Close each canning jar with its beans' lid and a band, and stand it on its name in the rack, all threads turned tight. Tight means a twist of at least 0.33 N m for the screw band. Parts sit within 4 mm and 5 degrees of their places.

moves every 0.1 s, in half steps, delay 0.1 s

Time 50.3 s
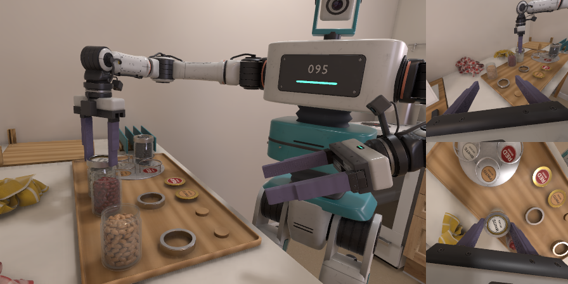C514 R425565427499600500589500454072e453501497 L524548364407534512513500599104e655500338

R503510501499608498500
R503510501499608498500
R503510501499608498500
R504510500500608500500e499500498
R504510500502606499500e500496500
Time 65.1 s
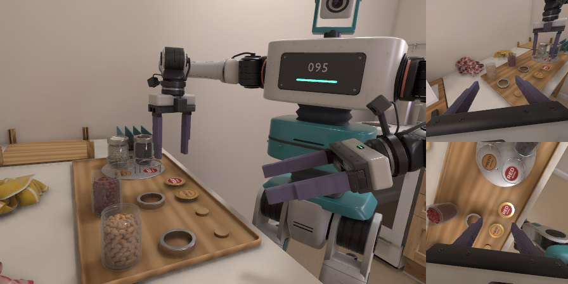C514 R473563440500600500567500575081e459500516 L524548364407534513513500599104e655500338

R553540456499452498500 L500498500
R539546468499460498500
R525546479499470498500
R512540489497480499500
R502530496498490501500
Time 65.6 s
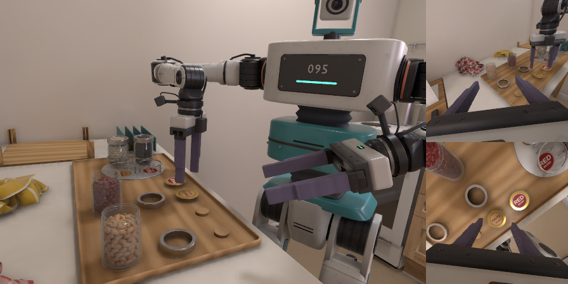C514 R484575431500600500533500594081e454503500 L524548364407534513513500599104e655500338

R500514500500496500500
R500502500
hold
hold
hold
R500512500
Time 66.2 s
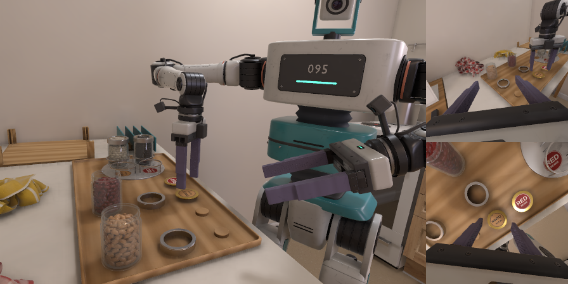C514 R484577431500600500530500595081e454505499 L524548364407534513513500599104e655500338

R499524503
R499532503
R500534500
R499528498
R499520498
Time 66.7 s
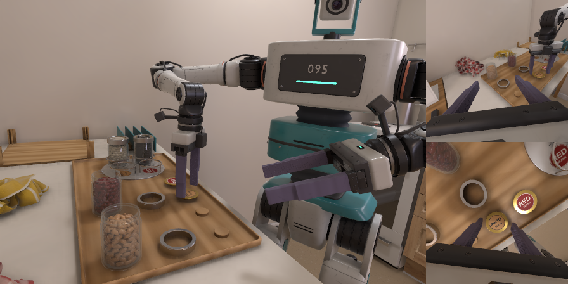C514 R484585431500600500530500595081e454507499 L524548364407534513513500599104e655500338

R500512500
R500506500
R500502500
hold
R500500500500500500477
hold
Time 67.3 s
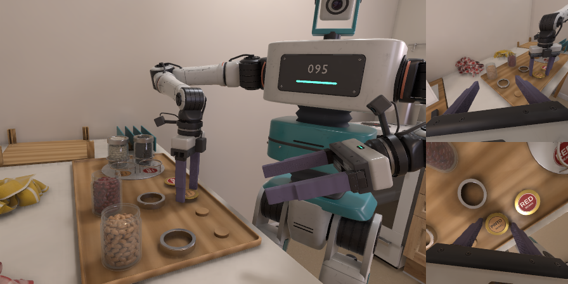C514 R484587431500600500530500595081e454508499 L524548364407534513513500599104e655500338

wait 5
R500500500500500500490
hold
hold
hold
hold
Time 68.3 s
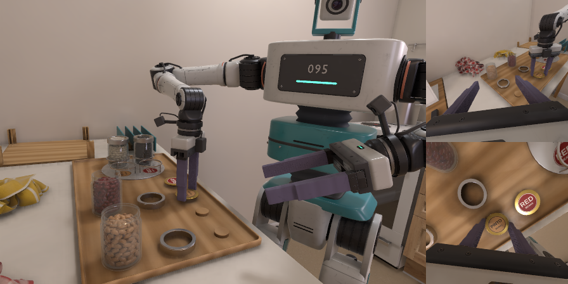C514 R484587431500600500530500595065e454508499 L524548364407534513513500599104e655500338

hold
hold
R500482500
R499464498
R496444493500498500500
R495430484500494500500
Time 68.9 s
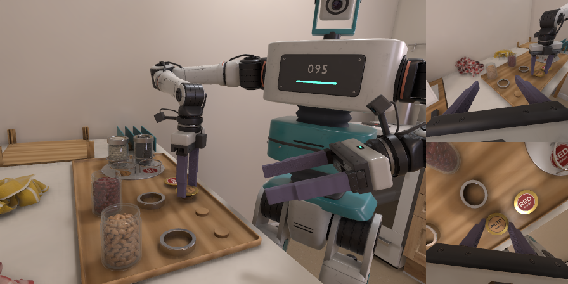C514 R484583431500600500530500595065e454507499 L523548364407534513513500599104e655500338

R491428473500492500500
R486434460500492500500
R482442446500490500500e492478449
R479450436500490500500e493478440
R474458423500488500500e497484428
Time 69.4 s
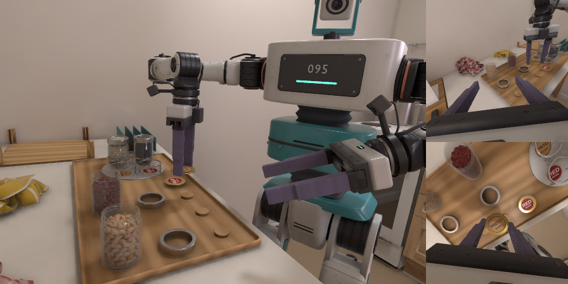C514 R481565422500600500523500597065e452501491 L524548364407534513513500599104e655500338

R471464413500488500500e501488421
R467472403498488501500e505488416
R467480399498486501500e511488415
R465486400499486503500
R464492398499486503500
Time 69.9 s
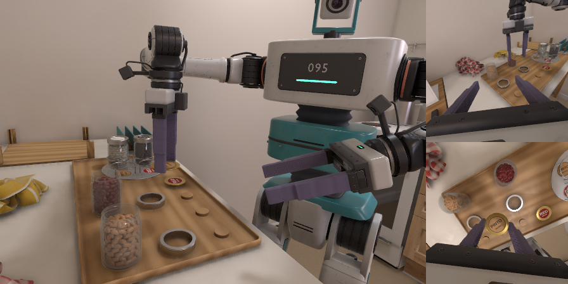C514 R473555397501600501511499599065e453497469 L523548364407534513513500599104e655500338

R464498398497486502500
R464502398497488502500
R466510402497490502500
R470518411498490504500
R479526443
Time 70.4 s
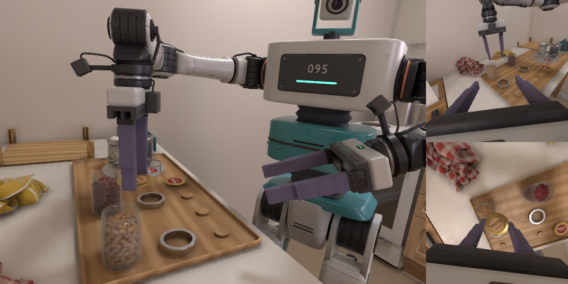C514 R464555370501600500499500600065e462496444 L523548364407534513513500599104e655500338

R488528475499498503500
R493520492498498501500
hold
hold
hold
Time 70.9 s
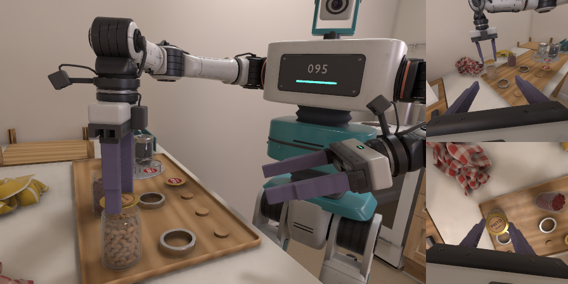C514 R461560362500600500495500600065e467498437 L523548364407534513513500599104e655500338

R500508500
R500516500
R500520500
R500518500
R500512500
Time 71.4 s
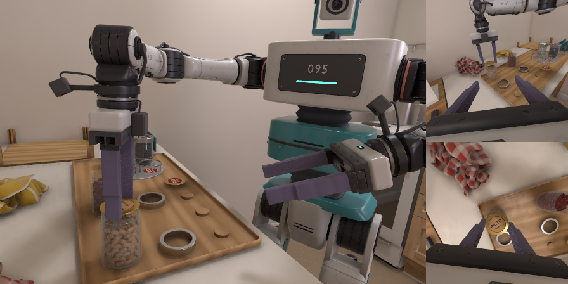C514 R461563362500600500495500600065e467499437 L524548364407534513513500599104e655500338

R500506500500500500513
hold
hold
hold
hold
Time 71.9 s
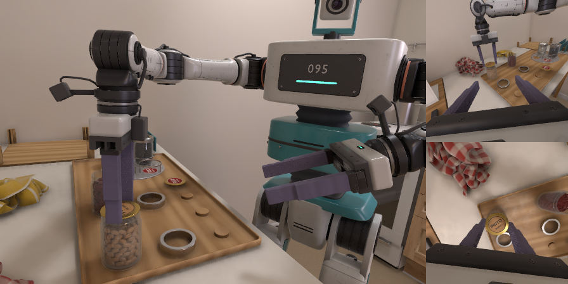C514 R461564362500600500495500600071e467500437 L524548364407534513513500599104e655500338

hold
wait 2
R502488499
R508476502500496500500
R527474514500478500500
R548482528500456500509
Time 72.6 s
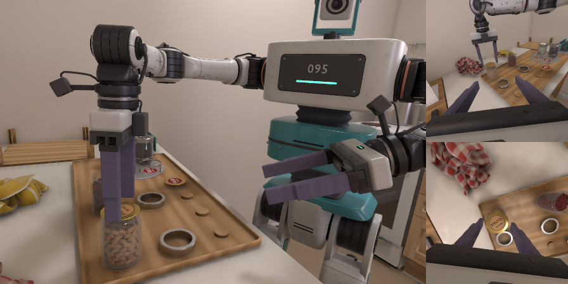C514 R462562362500600500494500600078e467499437 L523548364407534513513500599104e655500338

R567496535500434500500
R574512540500418500500
R570530538502416499500
R558546533502420499500
R541564523502426499500
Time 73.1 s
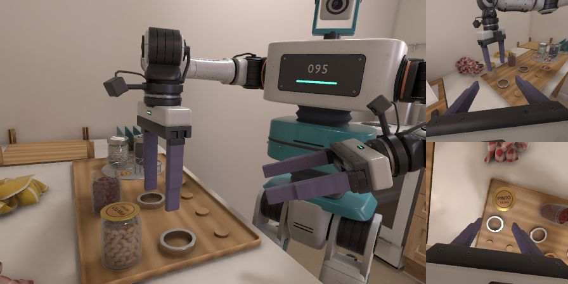C514 R479562371500600499436500577087e462500445 L524548364407534513514500599104e655500338

R527570514502434499500
R513558506500456500500
R504540502500478500500
R501522502500492500500
R500506500500498500500
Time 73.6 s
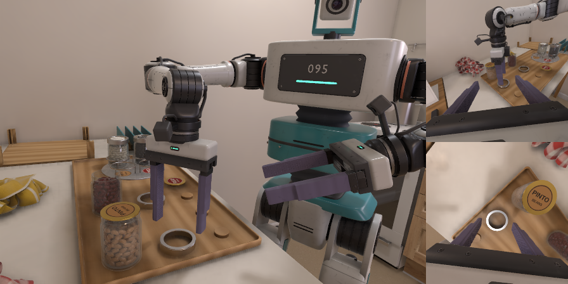C514 R485578375500600500407500537087e461507446 L524548364407534513513500599104e655500338

hold
hold
R500512500
R500524500
R500532500
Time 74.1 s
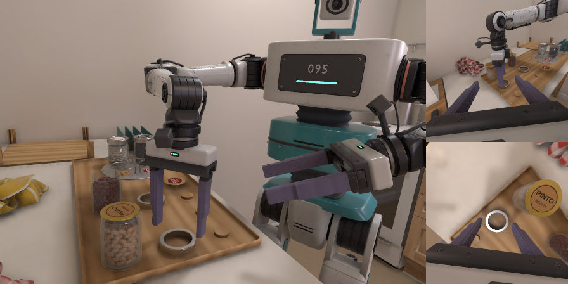C514 R485580375500600500407500536087e461508446 L524548364407534513513500599104e655500338

R500534500
R500528500
R500520500
R500512500
R500506500
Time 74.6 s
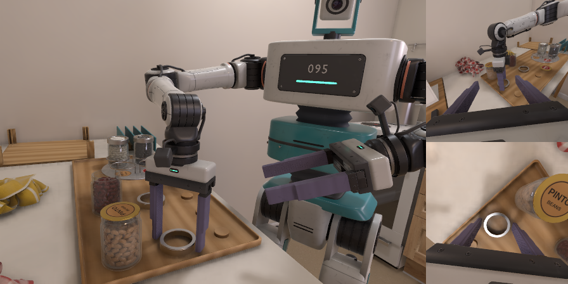C514 R485588375500600500407500536087e462512446 L524548364407534513513500599104e655500338

hold
hold
R500500500500500500468
hold
hold
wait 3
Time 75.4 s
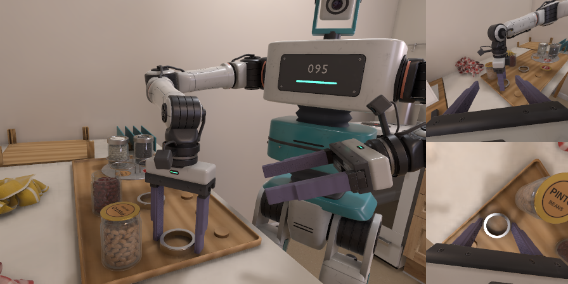C514 R485588375500600500407500536072e462512446 L524548364407534513513500599104e655500338

hold
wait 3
R500486500
R500468500
R496442498500502500500
R493422495502506499500
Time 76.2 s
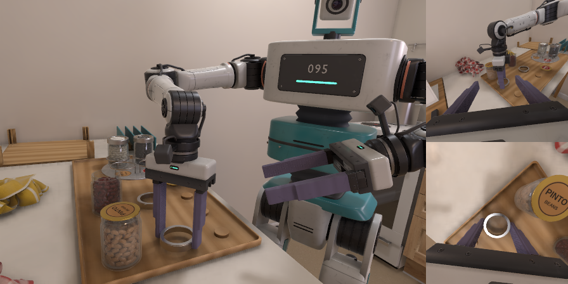C514 R485585375500600500407500536072e462510446 L523548364407534513513500599104e655500338

R483412491502510499500
R474416487500512500500
R467428482500512500500
R459444477500510500500
R448462470500510500500
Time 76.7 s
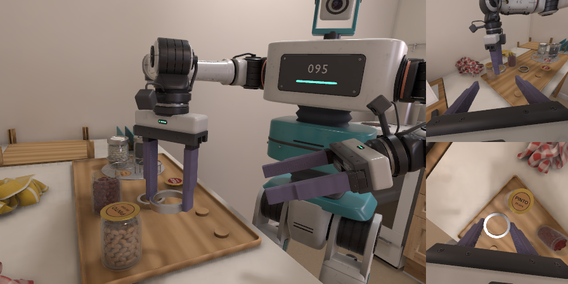C514 R479563372500600500410500544072e462500445 L524548364407534513513500599104e655500338

R436476465500510500500
R433492465501508502500
R437504467499508503500
R459516477
R481522490498502501500
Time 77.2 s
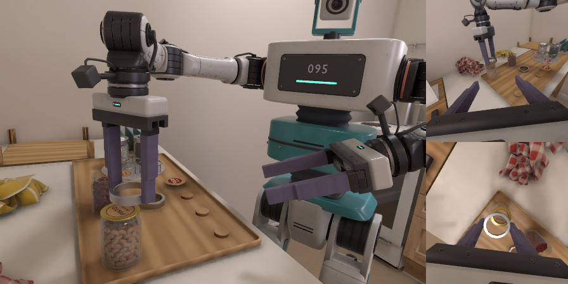C514 R463557363501600501414500552072e466497437 L524548364407534513513500599104e655500338

R494516497
hold
hold
hold
R500506500
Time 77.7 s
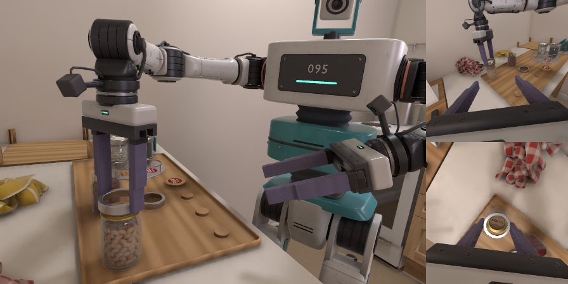C514 R461560362500600500415500552072e467498436 L524548364407534513513500599104e655500338

R500512500
R501520502
R501524502
R500520500
R499512498500504500500
